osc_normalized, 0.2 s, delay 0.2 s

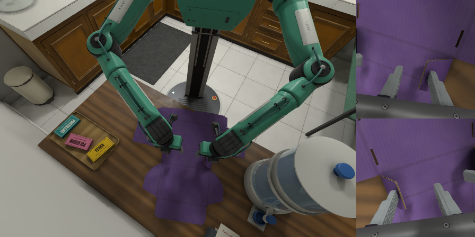R 697 -87 84, 2 25 -97, 7 97 25, 62. L 699 46 72, 0 -28 -96, -6 96 -28, 44. Base. Camera 910 -56 806, -46 -4 -89, -14 99 3

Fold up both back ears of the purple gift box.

[-0.230, 0.021, -0.009, -0.146, -0.117, 0.050, -0.95, -0.177, 0.072, 0.059, 0.054, -0.050, -0.013, 0.46, 0.000, 0.000, 0.000]
